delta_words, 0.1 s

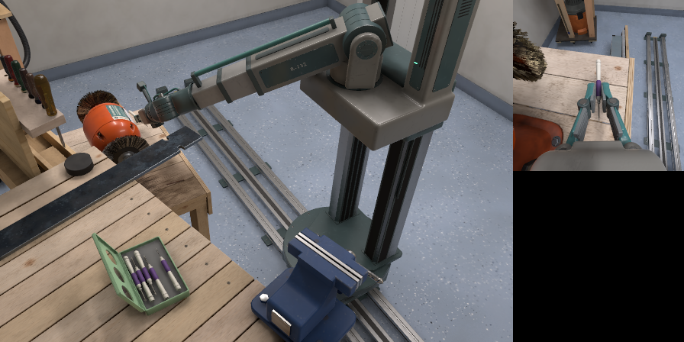R -401 993 1338, -55 59 59, 73 0 68, 9. Camera 1053, 0 68 73, 100 0 0

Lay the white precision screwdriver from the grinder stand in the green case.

R right 2 up 17 near 2 tipaway 0 close 2
